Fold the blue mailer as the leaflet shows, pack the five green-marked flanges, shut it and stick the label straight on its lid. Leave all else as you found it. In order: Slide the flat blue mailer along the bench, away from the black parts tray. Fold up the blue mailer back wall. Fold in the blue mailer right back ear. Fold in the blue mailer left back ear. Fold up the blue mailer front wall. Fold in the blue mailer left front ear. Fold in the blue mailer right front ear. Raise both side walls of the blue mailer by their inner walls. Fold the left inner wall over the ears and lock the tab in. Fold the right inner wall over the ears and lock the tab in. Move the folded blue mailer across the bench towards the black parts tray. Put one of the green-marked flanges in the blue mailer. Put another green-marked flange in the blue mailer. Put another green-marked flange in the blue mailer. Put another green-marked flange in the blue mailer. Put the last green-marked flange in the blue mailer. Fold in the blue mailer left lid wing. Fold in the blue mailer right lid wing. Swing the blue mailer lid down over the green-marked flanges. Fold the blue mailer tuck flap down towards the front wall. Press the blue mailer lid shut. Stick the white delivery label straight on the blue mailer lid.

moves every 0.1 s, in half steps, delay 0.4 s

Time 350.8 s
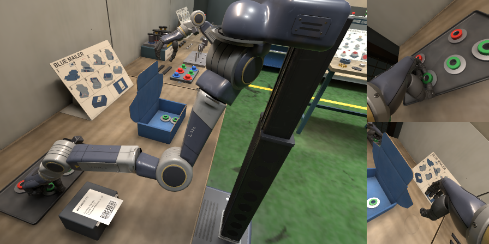C537 R483590501482598496404481479042t515518624i521575625m504576626r488576622l472578609e573597513 L399656353500600500598500482015t517475606i518433607m506456572r490460564l479461558e501604339

L530434518500516500500
L555440533500528500500m500500497r500499497l500499498e527508491
L580458549500542500500
L599472561500554500500m500500497l500499498
L611480567501560499500m500499498r499499499
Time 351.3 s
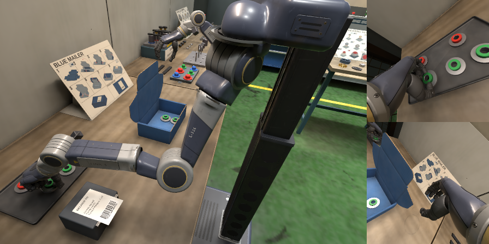C537 R483590501482598496404481479042t515518624i521575625m504576626r488576622l472578609e573597513 L400649354500600500598500480015t517475607i518433608m506456568r490460560l479461554e502604339

L613484570501562499500
L613484570501562499500
L612484568500562497500m500499499r500499499l500499499
L612484568500562497500e538510530
L612484568501562499500e537510534
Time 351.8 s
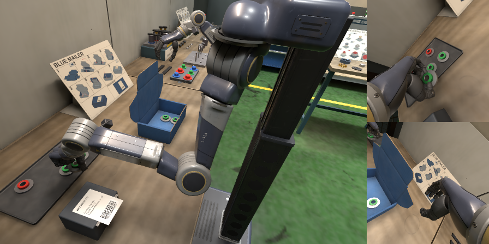C537 R483590501482598496404481479042t515518624i521575625m504576626r488576622l472578609e573597513 L422639367499600500582500443015t517475607i518433608m506456564r490459557l478459552e515609341

L610484570501560499500e532510538
L607486575500560497500e525508539
L597486585500560497500e513502526
L587488594500556497500e496500501
L574494603500548497500e473498476
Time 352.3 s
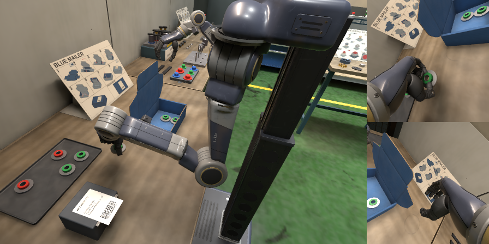C537 R483590501482598496404481479042t515518624i521575625m504576626r488576622l472578609e573597513 L452634386499600500537500407016t517475607i518433608m506455563r490458556l478458551e528614351

L562498611501538499500e444492460
L552500618501526499500
L543504621501516499500
L538504618503510500500
L534504610503506500500
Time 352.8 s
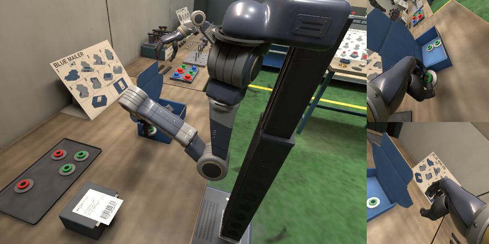C537 R483591501482598495404481479042t515518624i521575625m504576626r488576622l472578609e573597513 L476631411500600500486499401016t517475607i518433608m506455563r490458556l478458551e529615356

L526502585503504500500
L518500554503502500500
L509500524
hold
hold
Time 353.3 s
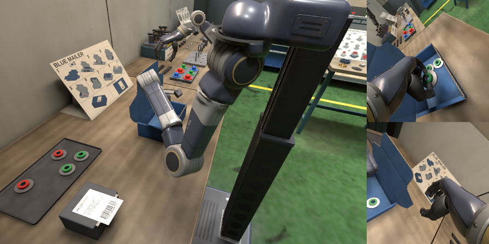C537 R483590501482598496404481479042t515518624i521575625m504576626r488576622l472578609e573597513 L487632442500600499470499405016t517475607i518433608m506455563r490458556l478458551e505610354

hold
hold
hold
hold
L500498497
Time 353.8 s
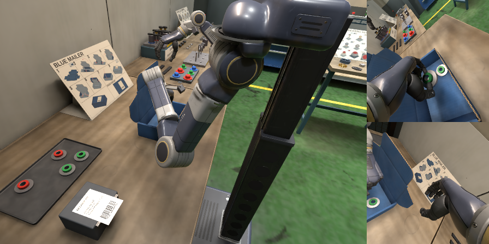C537 R483590501482598496404481479042t515518624i521575625m504576626r488576622l472578609e573597513 L490633450500600500469500405016t517475607i518433608m506455563r490458556l478458551e501608357

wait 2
L500518497
L501544499
L501568499
L501580499e530512494
L503574497
L500558497
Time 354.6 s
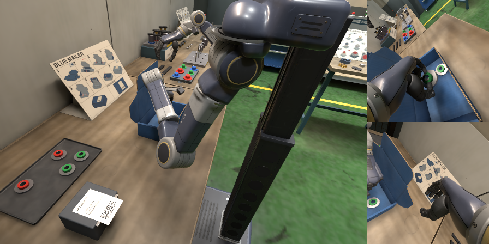C537 R483590501482598495404481479042t515518624i521575625m504576626r488576622l472578609e573597513 L489636450500600500469500405016t517475607i518433608m506455563r490458556l478458551e501609357

L500536497
L501520499
L501508499
hold
hold
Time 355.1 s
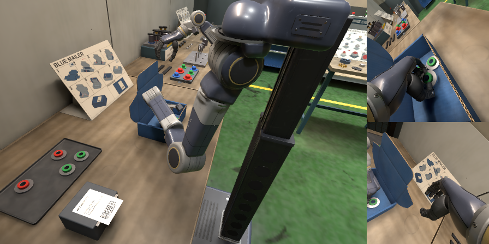C537 R483590501482598495404481479042t515518624i521575625m504576626r488576622l472578609e573597513 L489655450500600500469500405016t517475607i518433608m506455563r490458556l478458551e509612356

L503502497t500493497i501508497r500499500
Lt500498499i500503499r500499500
Lt500501500i500499500r500501500
Lt500503500i500498500r500501500
Lt500504500i500497500
Lt499505500i499496500
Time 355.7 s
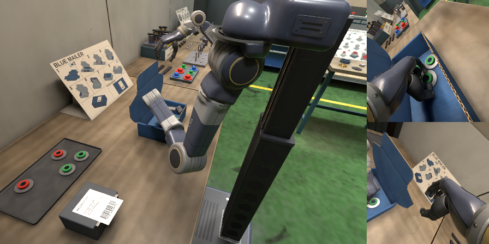C537 R483590501482598495404481479042t515518624i521575625m504576626r488576622l472578609e573597513 L489656450500600500469500405016t517475606i518433607m506455563r490458556l478458551e510612356

Lt498507501i499492501m500501505r500500503l500501503
Lt498506501i499492501m500502507r500501504
Lt499505501i499492501m500502507r500501507l501502506
L500502497t500504500m500500506l501501503
Li499500500m500500505r500501504
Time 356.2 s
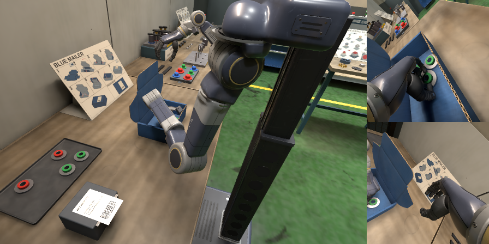C537 R483590501482598495404481479042t515518624i521575625m504576626r488576622l472578609e573597513 L489656450500600500469500405022t517479606i517429607m506455563r490458556l478458551e510612356

Li500503500r500500502l500500502
L502500496t501502500r500500502
L502488496r500500502
L500470494l500500502
L498440491t500498500
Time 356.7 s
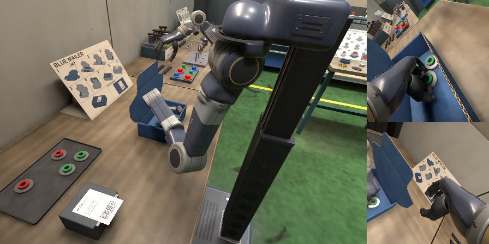C537 R483590501482598495404481479042t515518624i521575625m504576626r488576622l472578609e573597513 L489656450500600500470500405029t515483607i516422608m506457573r490460564l479460556e510612356

L495418480
L488416451500498500500
L479428418500496500500e524502473
L471450388499492499500
L463470368499488499500
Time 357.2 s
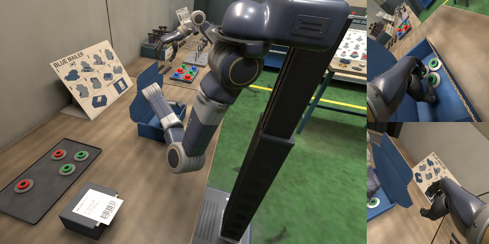C537 R483590501482598495404481479042t515518624i521575625m504576626r488576622l472578609e573597513 L489647449500600500469500405028t516484607i516424608m506457574r490460566l478461559e509611356

L455482362499480499500
L446492365497470500500
L430504377497456500500
L412514393499444499500
L395522412499438499500
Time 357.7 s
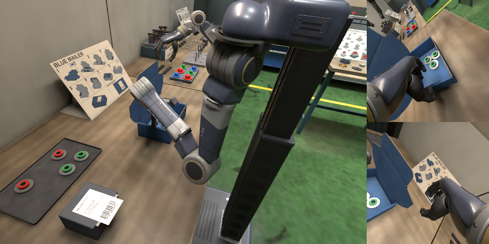C537 R483590501482598495404481479042t515518624i521575625m504576626r488576622l472578609e573597513 L480632422500600501478501403027t516483607i516424608m506457574r490460566l478460559e521613352

L378526427497434500500
L368528439497430500500e451484444
L365528448499428501500e447482451
L365530451500428503500e442482464
L366530452500430503500
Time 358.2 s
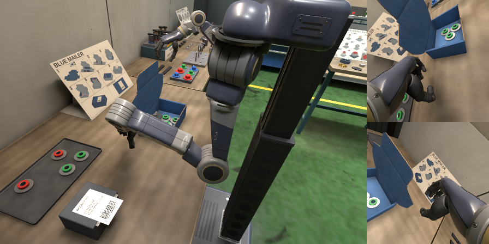C537 R483590501482598495404481479042t515518624i521575625m504576626r488576622l472578609e573597513 L457635393501600501526501403027t516483607i516424608m506457574r490460566l478460559e529614354

L370526454500432503500
L381524460498438504500
L412518470498452504500
L443510479500470503500
L474506489500484503500
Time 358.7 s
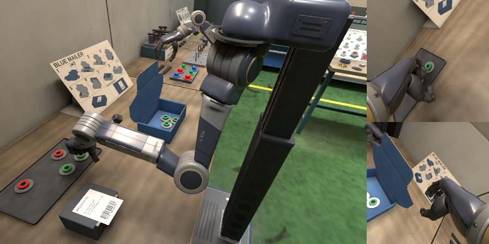C537 R483590501482598496404481479042t515518624i521575625m504576626r488576622l472578609e573597513 L420643379502600500580499440027t516483607i516424608m506457574r490460566l478460559e513609342

L493502498
hold
hold
L501510499
L503520500
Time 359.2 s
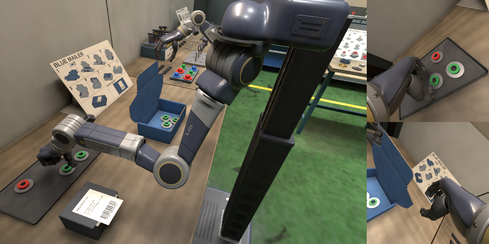C537 R483590501482598496404481479042t515518624i521575625m504576626r488576622l472578609e573597513 L403646373501600500595500468027t516483607i516424608m506457574r490460566l478460559e501604341

L504532502
L503538500
L503536500
L503526500
L503516500
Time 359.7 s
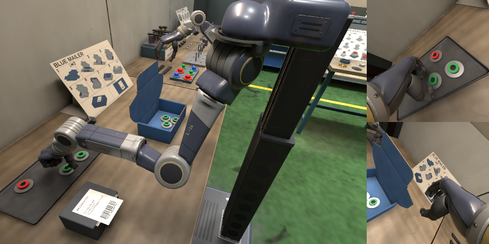C537 R483590501482598496404481479042t515518624i521575625m504576626r488576622l472578609e573597513 L403649373500600500595500468027t516483607i516424608m506457574r490460566l478460559e501605342

L503512500
Lt501499500
hold
hold
L503506497t501495500i501505501
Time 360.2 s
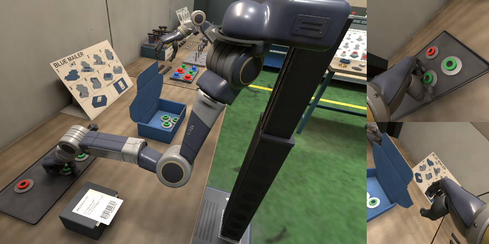C537 R483590501482598496404481479042t515518624i521575625m504576626r488576622l472578609e573597513 L403656374499600500595501468027t516483607i516424607m506457574r490460566l478460559e502606343

L504502499
L504502499
Lt499502500i500505500
Lt500503500i500505500
L504502499
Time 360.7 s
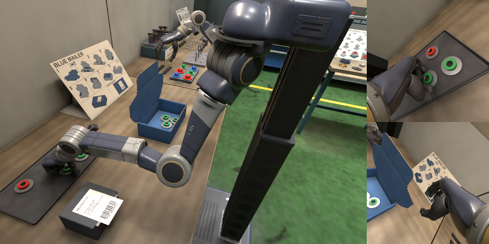C537 R483591501482598495404481479042t515518624i521575625m504576626r488576622l472578609e573597513 L403656374499600500595501468023t516480606i517425607m506457574r490460566l478460559e502606343

Li500505500
Li501505500
hold
hold
L504500499t500496499i500502499r500500499
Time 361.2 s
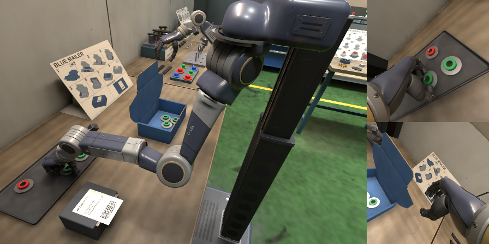C537 R483590501482598496404481479042t515518624i521575625m504576626r488576622l472578609e573597513 L403656374500600500595500468022t516481606i517431607m506457574r490460566l478460559e502606343

L504496499t500492499i500505498m500500497r500500497l501500498
L501490499t500490498i501508497
L501482499m500500497r500500497l501499497e495494491
L506460500500502500500t501491497i502511496m500500497r500500497
L514442503500508500500t501495498i502509497m500500497r500500497l500500498
L539434513500520500500t501494498i502510496m500500497r500500497l500500498
